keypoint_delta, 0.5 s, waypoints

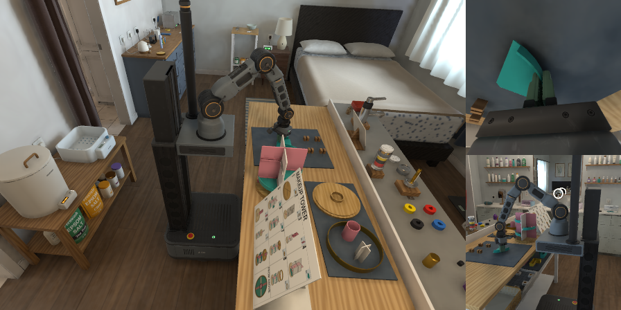R 316 863 1204, 0 100 1, -70 0 72, 4. Base. Camera 900, 2 64 77, 100 -3 0

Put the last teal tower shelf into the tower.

R480345381501501509498501488 B500500500
